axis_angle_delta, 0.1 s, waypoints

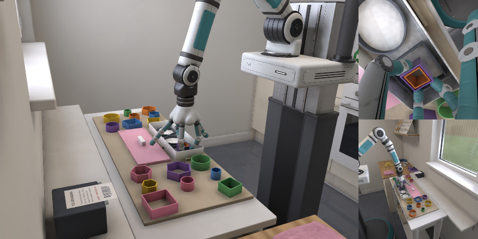R 494 56 46, 0 0 -100, 2 100 0, 43, tips 0 -29 147, 105 -34 136, 17 24 147, -17 24 146, -107 -35 134. Base. Camera 931 947 496, -40 -85 -34, -91 41 2

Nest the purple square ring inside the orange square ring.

position: 0.0 0.0 0.0; rotation: 0.37 -0.26 -0.89 0.2; gripper: 2.8; thumb: 0.0 0.3 -0.1; index: 0.4 -0.1 -0.4; middle: 0.0 -0.2 -0.1; ring: 0.1 -0.1 0.0; little: -0.1 0.0 -0.1
base: 0.0 0.0 0.0
